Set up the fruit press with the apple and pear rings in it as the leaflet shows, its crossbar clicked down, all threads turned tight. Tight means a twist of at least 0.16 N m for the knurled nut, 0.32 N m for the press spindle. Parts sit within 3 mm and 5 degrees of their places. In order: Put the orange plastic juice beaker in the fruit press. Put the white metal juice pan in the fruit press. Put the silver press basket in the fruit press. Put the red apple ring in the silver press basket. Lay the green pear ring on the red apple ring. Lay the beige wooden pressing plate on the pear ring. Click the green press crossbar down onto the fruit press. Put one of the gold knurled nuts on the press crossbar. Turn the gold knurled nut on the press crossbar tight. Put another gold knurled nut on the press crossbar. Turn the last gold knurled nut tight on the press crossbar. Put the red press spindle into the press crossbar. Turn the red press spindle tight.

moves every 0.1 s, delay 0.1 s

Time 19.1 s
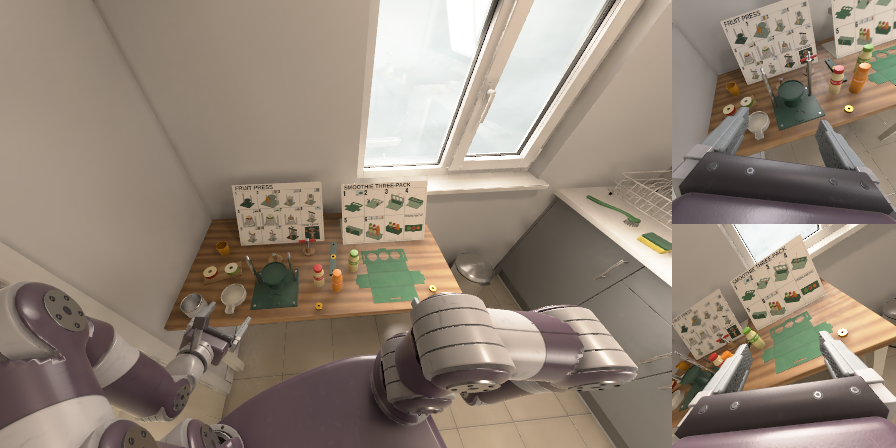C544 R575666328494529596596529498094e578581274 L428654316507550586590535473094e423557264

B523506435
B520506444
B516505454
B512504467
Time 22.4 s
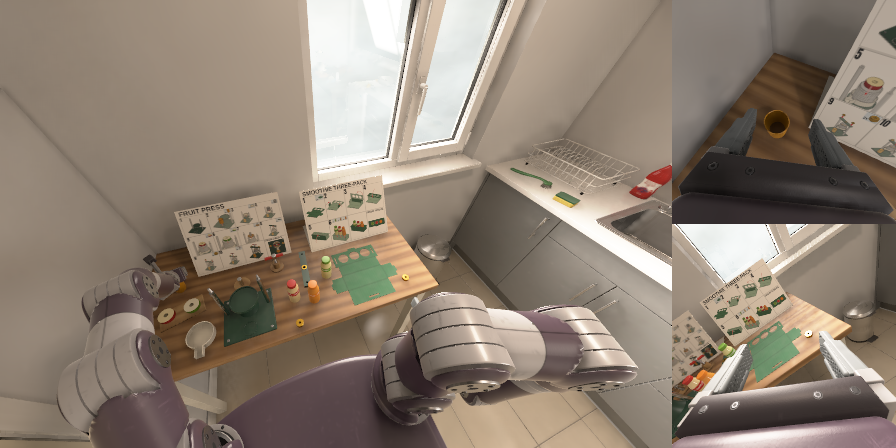C545 R575666328493529595596529498094e578581272 L340690370450566556579508561074e400603300

L494508502501499496500
L497507501502500496500
L497506502
hold
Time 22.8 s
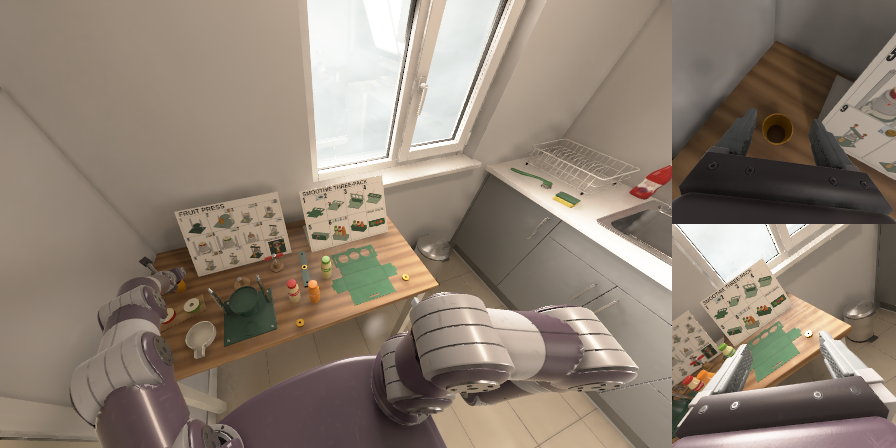C544 R575665328494529595596529497094e578580272 L336696372454569555578502563074e398614298

hold
L500499500500500500500
hold
hold
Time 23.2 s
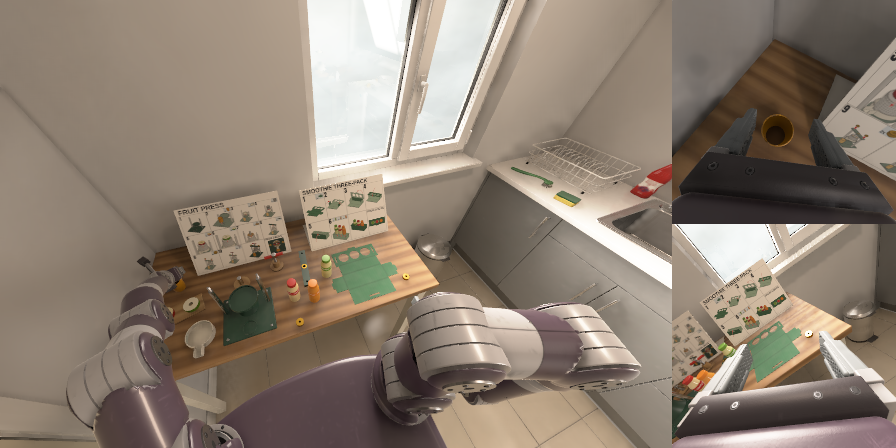C544 R575664328494529595596529498094e577579272 L336696373455570556578500562074e400621295

hold
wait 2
L500498498
hold
hold
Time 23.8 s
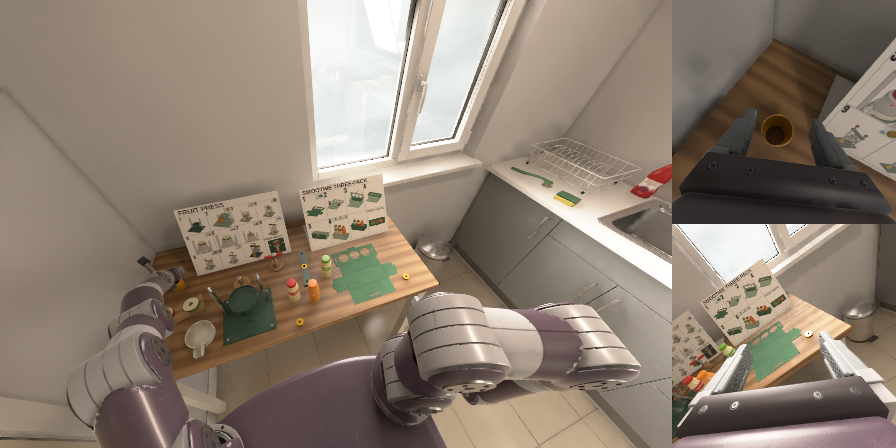C545 R575664328494529595596529498094e577579272 L336696373455570556578500562074e400620295

hold
L497504500
L494510501
L495517500
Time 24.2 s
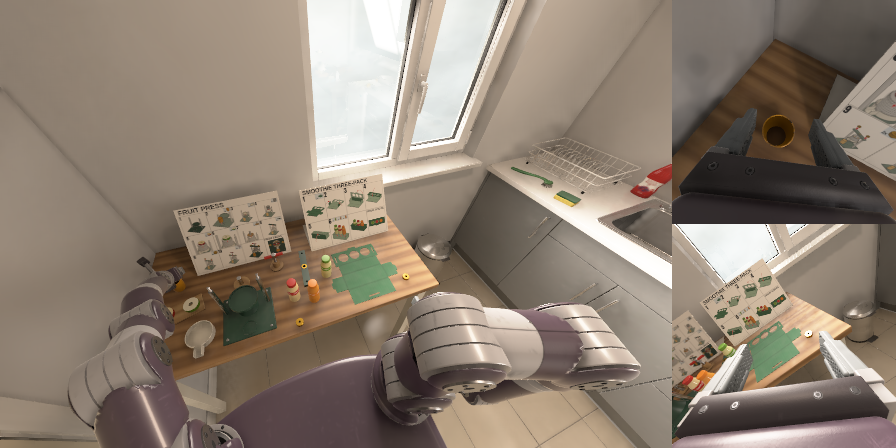C544 R575664328494529595596529498094e577579272 L334697373455570556578500562074e400621295

L497520500
L499518500
L500512500
L501506499
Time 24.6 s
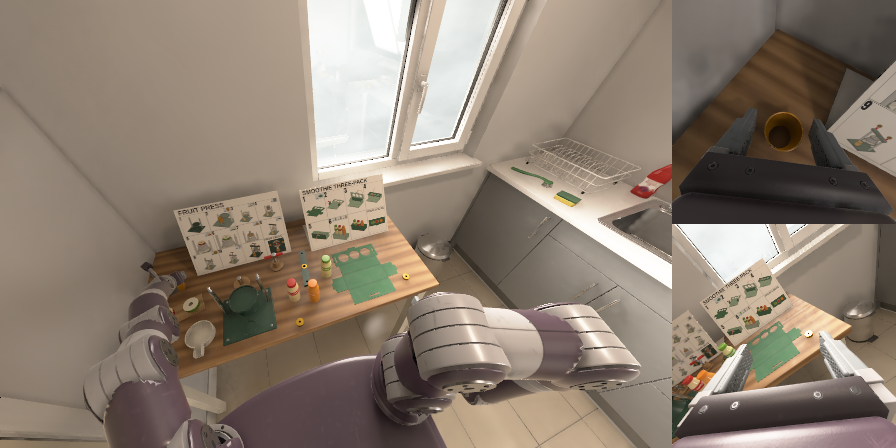C545 R575664328494529595596529498094e577579272 L333705373456570556578500562074e399630295

Le497493504
hold
hold
hold
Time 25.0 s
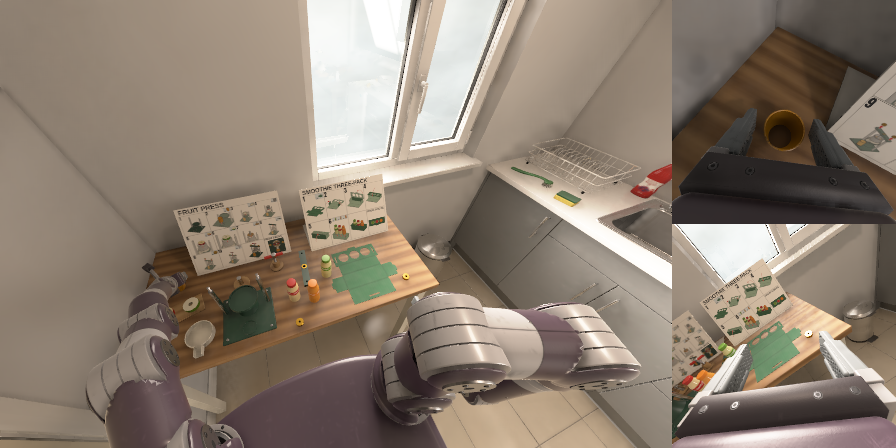C545 R575664328494529595596529498094e577579272 L333706373455569556578500562074e398629296

L501499499500500500472
hold
hold
hold
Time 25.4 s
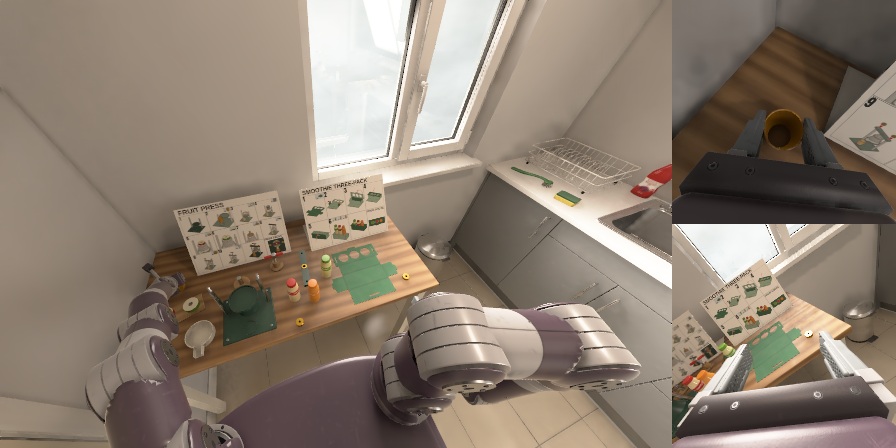C545 R575664328494529595596529498094e577579272 L334706373455570556578500562050e398629296

hold
L500499499500500500496
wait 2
L502482498
L505465497
L517453491500502500500
L530452484500504500500
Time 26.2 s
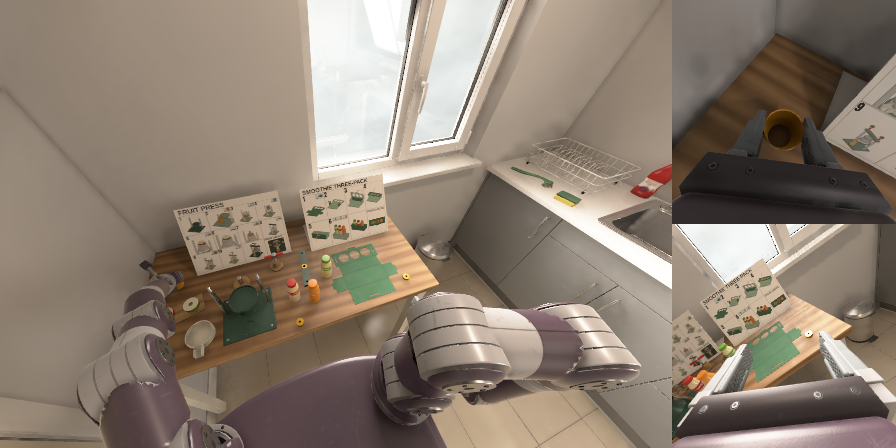C545 R575664328494529595596529498094e577579272 L334699373455569557578500562050e399622296

L539451479500505500500
L543453477499506499500
L544455477499507499500
L545456477499508499500
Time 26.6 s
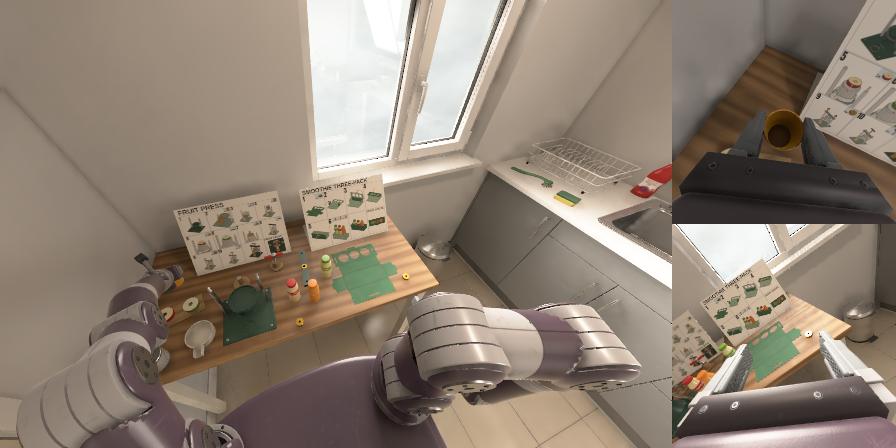C544 R575664328494529596596529498094e577579272 L349680365458569560582500557050e410604285

L545456477499508499500
L545456477499508499500
L543459478499508499500
L542466477499508499500
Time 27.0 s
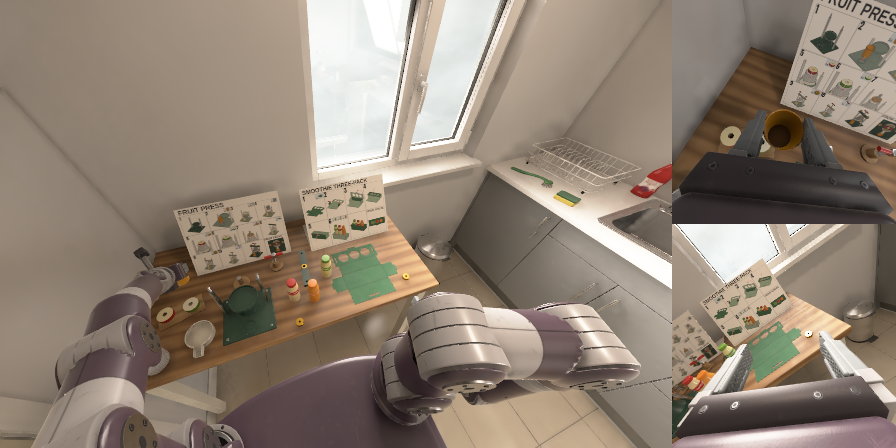C544 R575664329494529596596529498094e577579273 L367660356465568564588501548050e423586271

L537476480499507498500
L530485484499506499500e508458493
L525490487499505499500e504462498
L523493487499505499500
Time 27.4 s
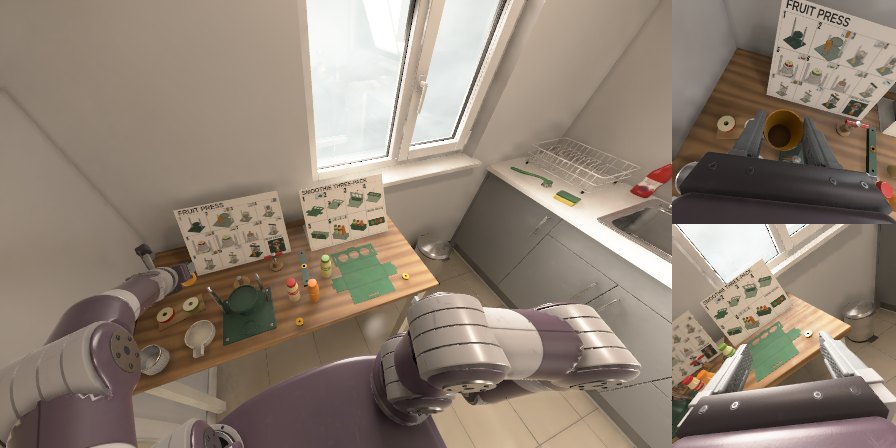C544 R574664329494529596596529498094e577579273 L382649348472569567592500539050e430569264

L529494485499507500500
L544498478499510500500
L552506474500512500500
L547519477500512500500
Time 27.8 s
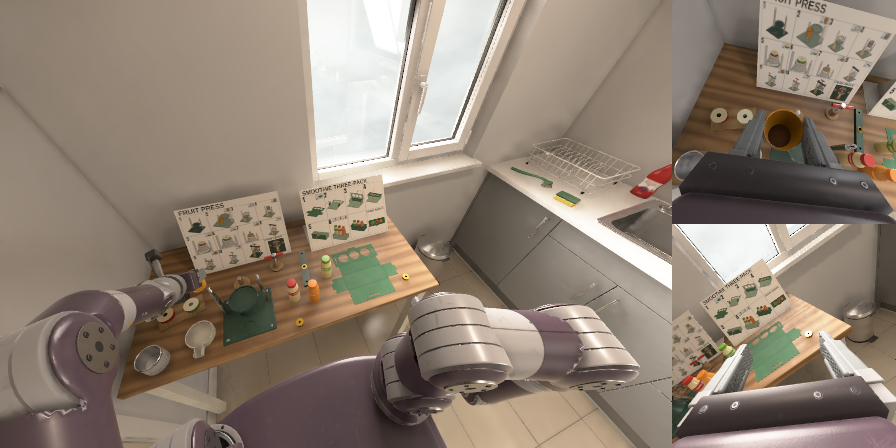C544 R575665328494529596596529498094e577579272 L396648341478570568595500530050e434558261

L538532482500511500500
L534547483500511499500
L532555484500510499500
L529558484500509500500
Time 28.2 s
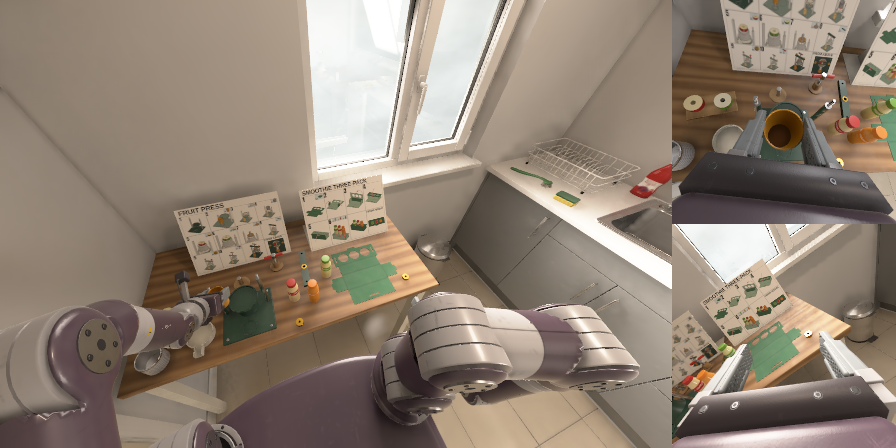C544 R574665329494529596596529498094e577579273 L413660333489569571599500515050e434559263

L524560487500507500500
L514563492500504500500
L505561496500502500500
L501548497
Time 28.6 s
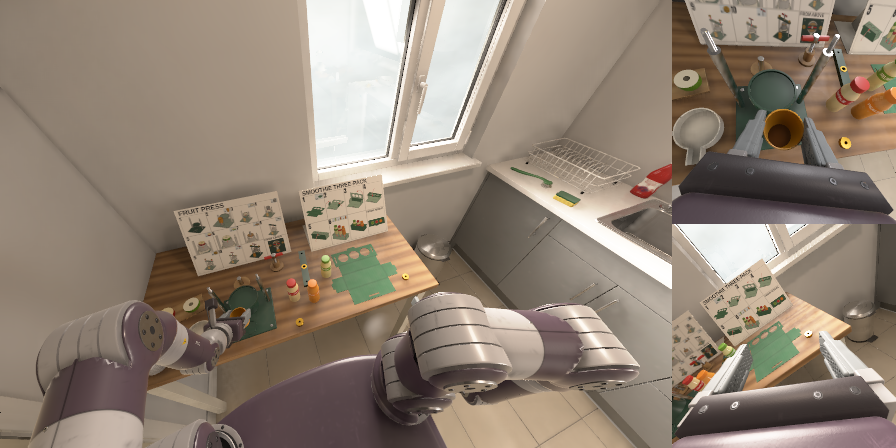C544 R574665329494529596596529498094e577579273 L422685328496569572600500505050e431577274

L499531497
L499514498
hold
hold
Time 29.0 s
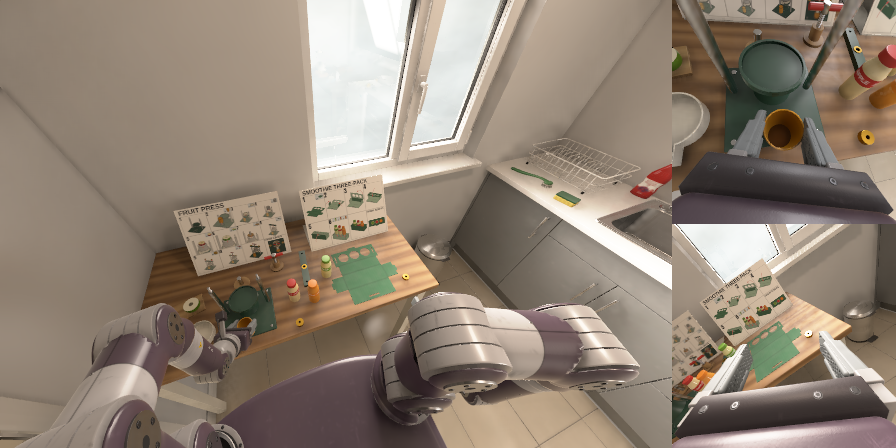C544 R575665328494529595596529498094e577579272 L423699327497569572600500505050e428591278

hold
hold
hold
L500500501
hold
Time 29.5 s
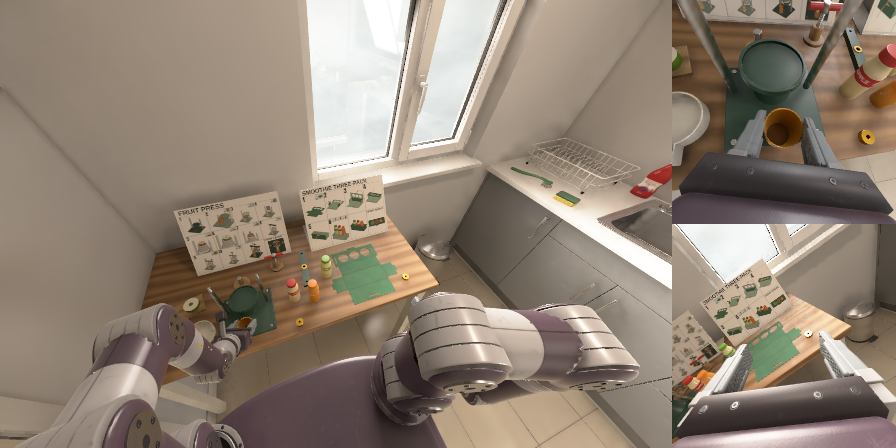C544 R575665329494529596596529498094e577579273 L423699327497569572600500505049e428591278

L499500500
hold
hold
L496501507500500497500e493501508
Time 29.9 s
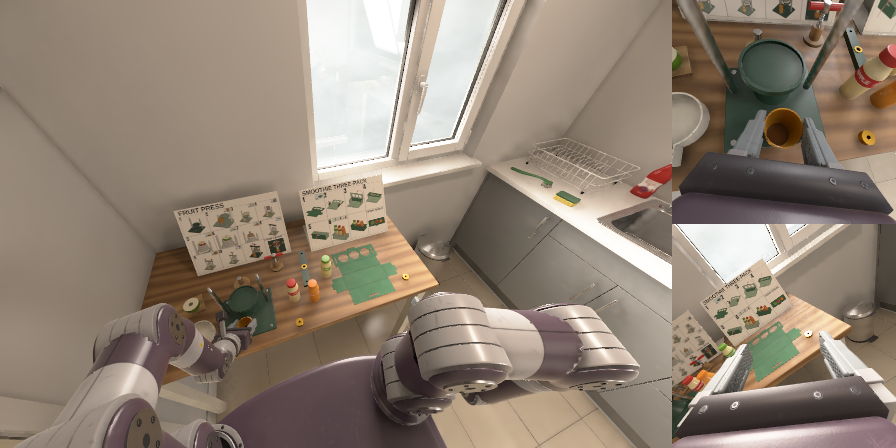C544 R575665329494529596596529498094e577579273 L423700328497569572600500505049e428591279

L494503514500500495500e487503514
L494505511500500496500e489504513
L497506504e494505509
L500505500e496505506
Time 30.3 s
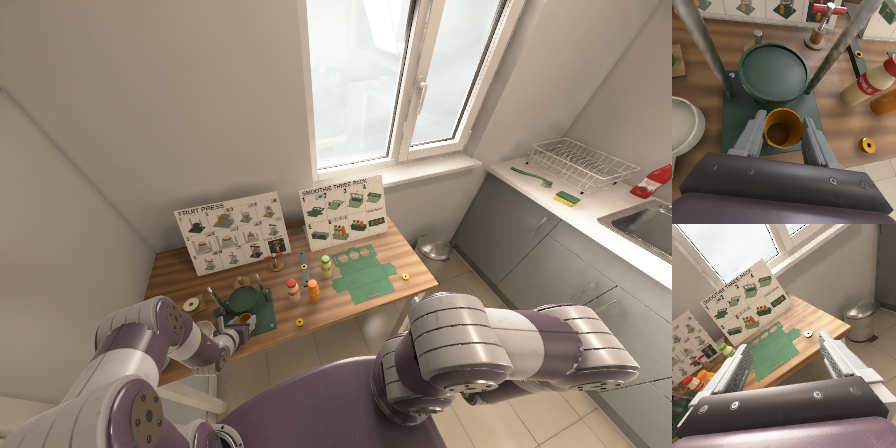C544 R575665328493529596596529498094e577580272 L421701331500570572600495505049e424592283

L500505499e497504506
L500504499
L500503500500500500500
hold
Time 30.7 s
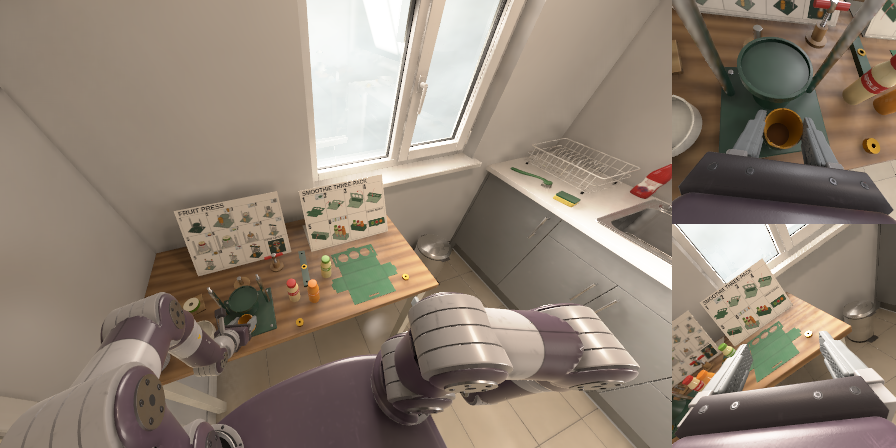C544 R575665329494529596596529498094e577580273 L421703332500569572600495505049e423594285

hold
L499500499
hold
L499500499500500500514
hold
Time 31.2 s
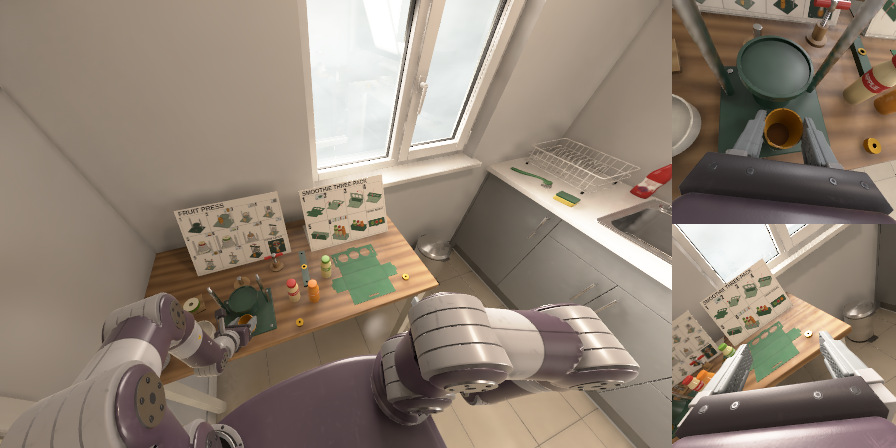C544 R575665329494529596596529498094e577580273 L421704332500569572600495505049e423595285

L500500500
hold
L500497500
L500483500
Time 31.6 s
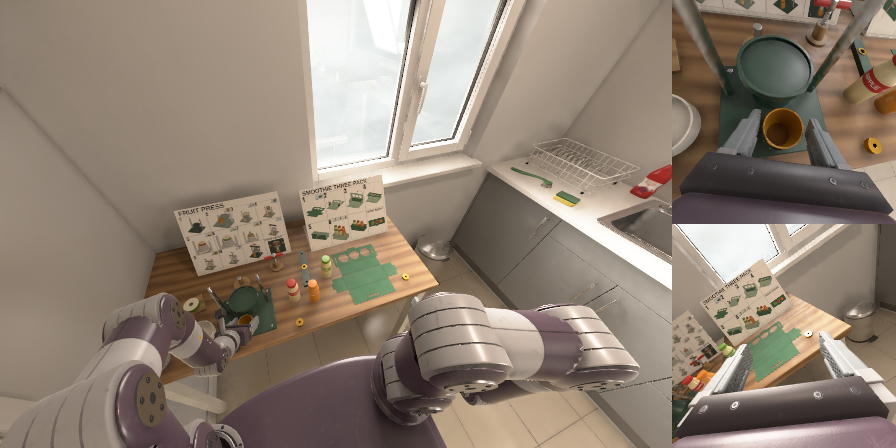C544 R575665328494529596596529498094e577580273 L421704332500570572600495505063e423595285

L499469499
L496464497500501500500
L490468495501502500500
L478480490502504501500
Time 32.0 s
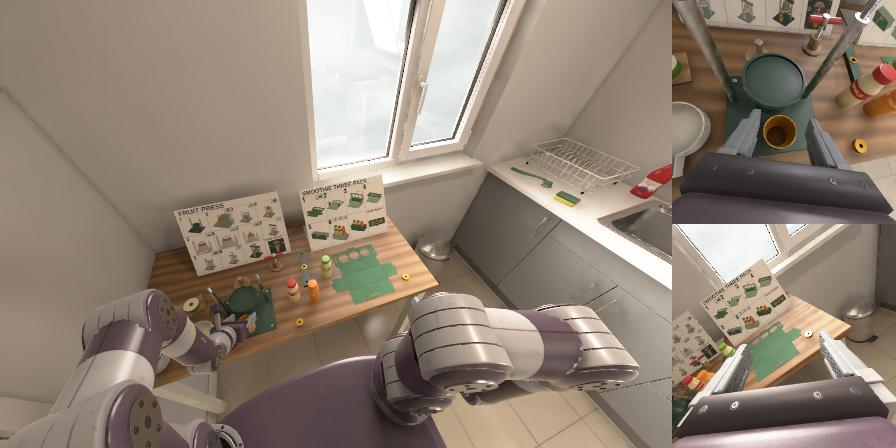C544 R575665329494529596596529498094e577580273 L421694331500570572600495504063e424585282

L466494484502506501500
L456507479503508501500
L451515476504508502500
L452523475504508502500
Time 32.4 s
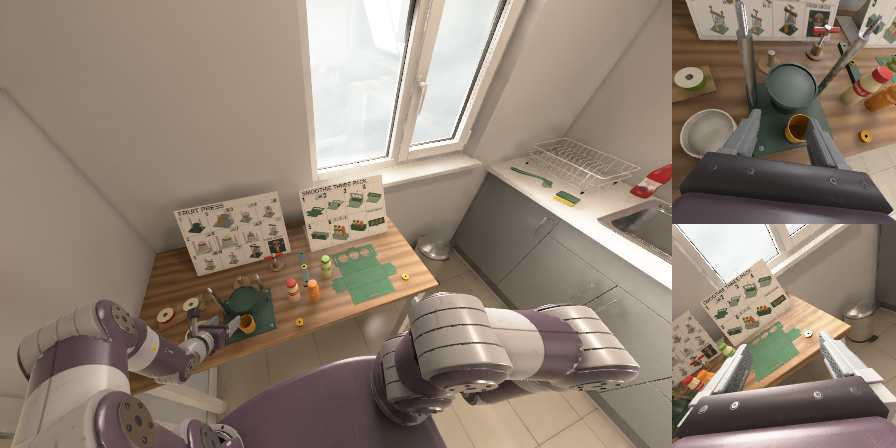C544 R574665329493529596596529498094e577580273 L408690325505567574600497496063e412583275

L457528477503508502500
L467527482502506501500
L478521488501504501500
L490511494
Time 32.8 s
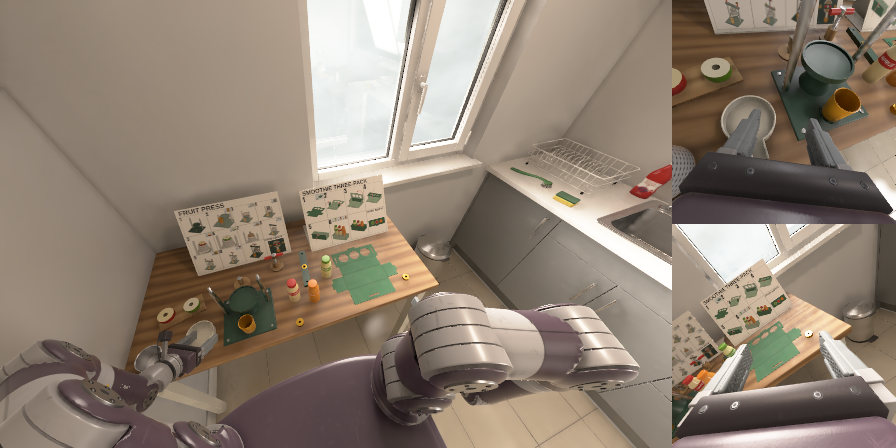C544 R575665329493529596596529498094e578580273 L391701316513563576599499484063e395596266

L497503498500500501500
hold
hold
hold
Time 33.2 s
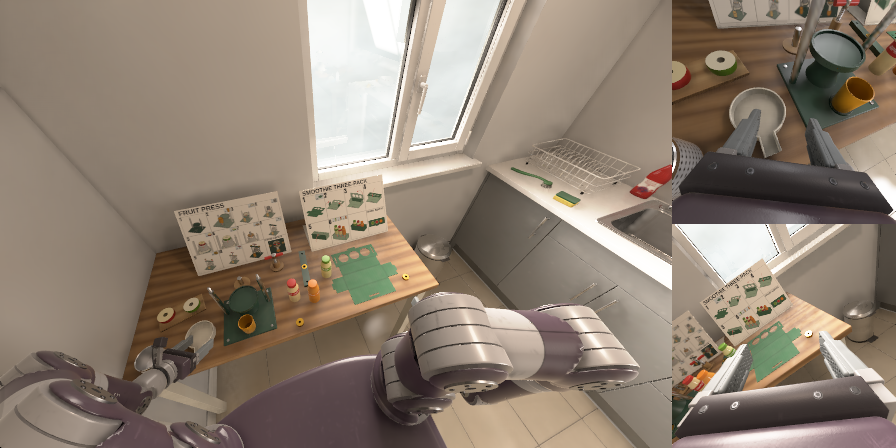C544 R575665329494529596596529498094e577580273 L388704314514563577598500483063e392600264

hold
L502501507500500500465
L503503514
L505505519
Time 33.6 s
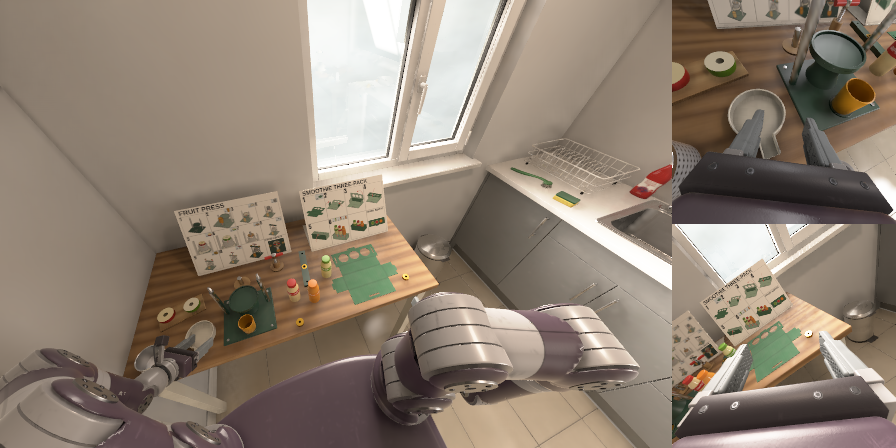C544 R575665329494529596596529498094e578580273 L389704317514563577599500483040e393600266

L505506520
L504510516
L502514510
L501514504
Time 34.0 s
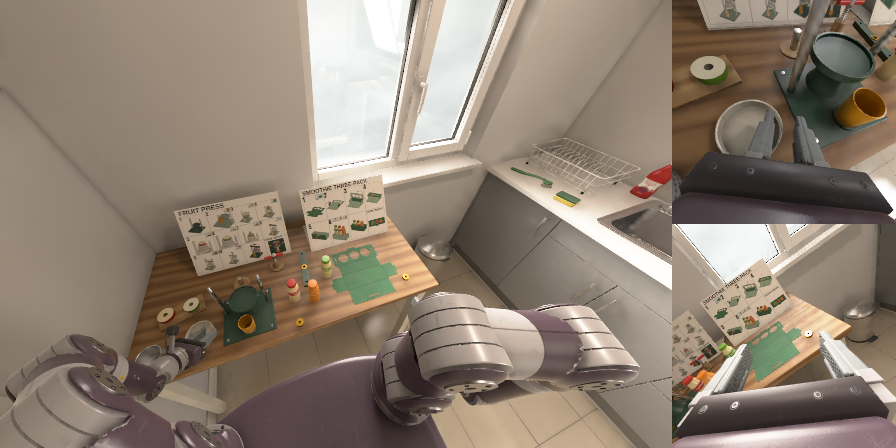C544 R575665328494529595596529498094e577580272 L390708324514563576598500483028e394603271

L500511501
L500506499
hold
hold
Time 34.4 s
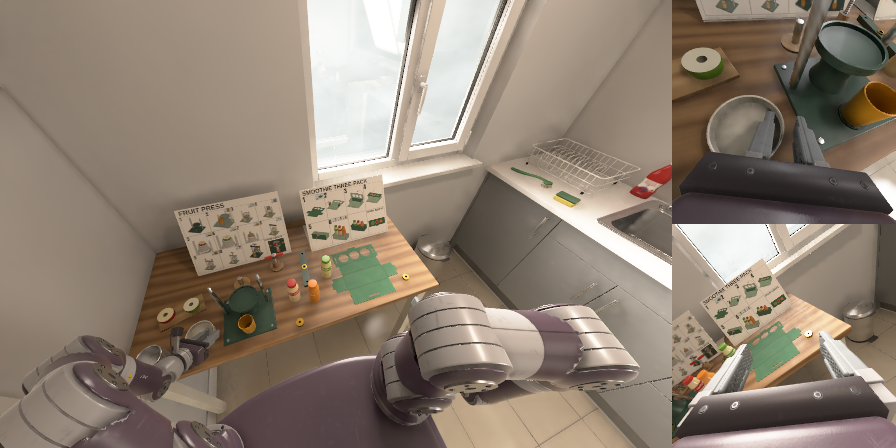C544 R575665329494529596596529498094e578580273 L391712324514563577598500483028e394608272

hold
hold
L500500500500500500472
hold
hold
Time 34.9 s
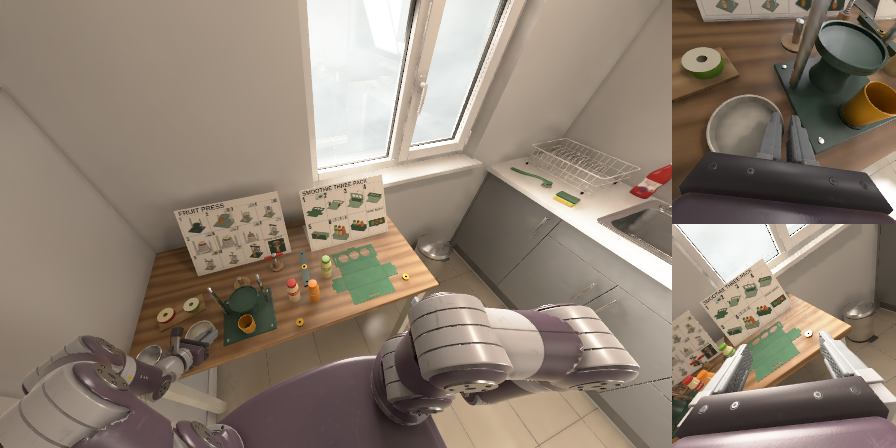C544 R575665329494529596596529498094e577580273 L391712324514563577599500483004e394608272

L500499500
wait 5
L501498499
hold
hold
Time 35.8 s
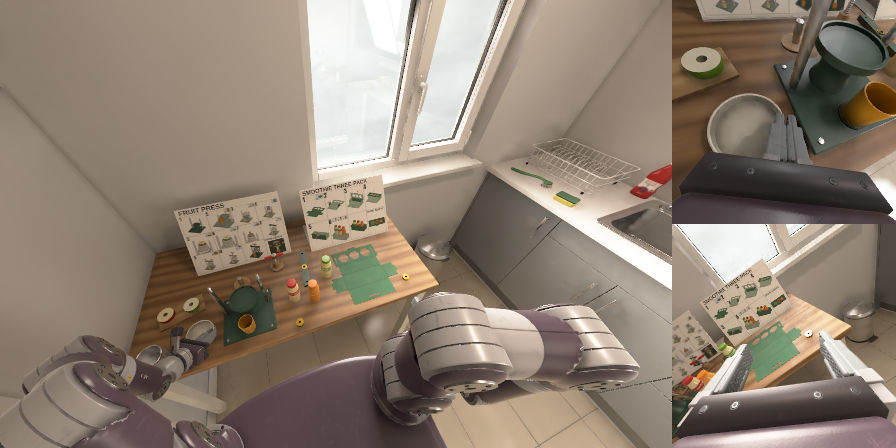C544 R575665329494529596596529498094e578580273 L391712324514563576599500483004e394608272

hold
L500483500
L501464501
L504448503
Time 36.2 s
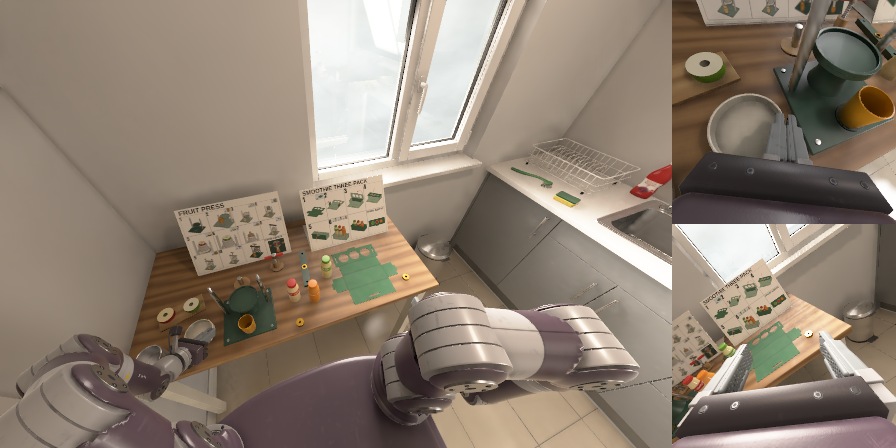C544 R575665328494529596596529498094e578580272 L391707324513563576599500483004e395606272

L508439505
L510435506
L511435507
L511435508
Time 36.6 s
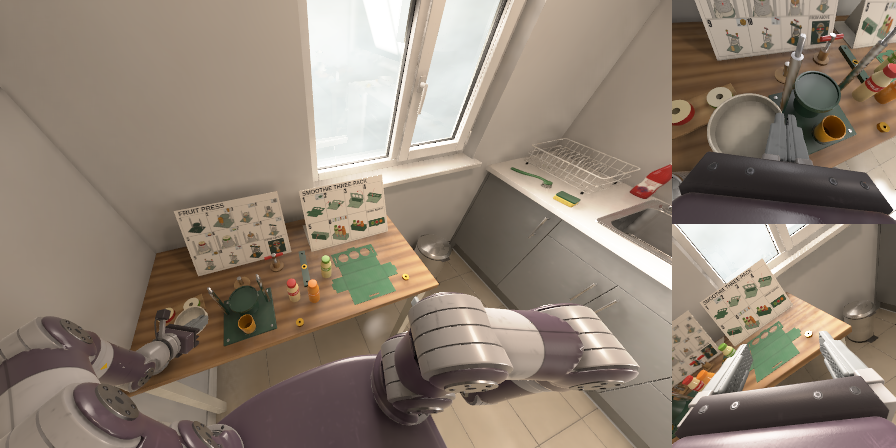C544 R575665329494529596596529498094e577580273 L393683326513564576599500484004e402583270

L511436509
L512442509
L515451511
L524468517
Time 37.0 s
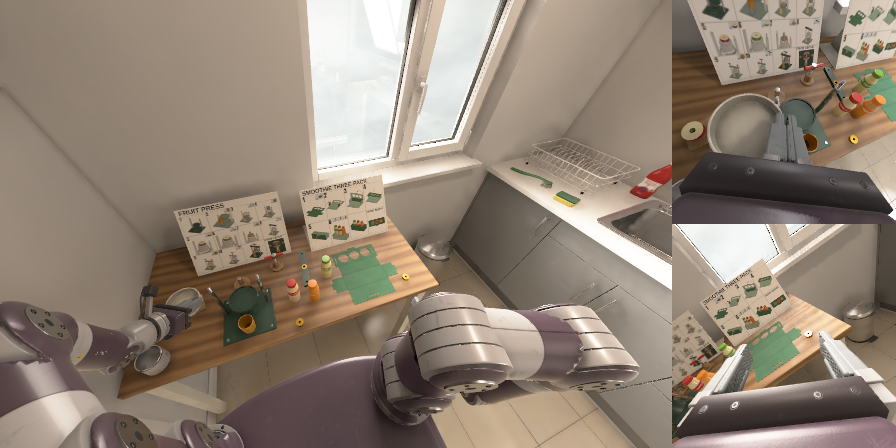C544 R575665329494529596596529498094e577580273 L398658329513564576599500483004e414562266

L534483524
L543495531e522497512
L549501534e522502517
L545509531e519506520
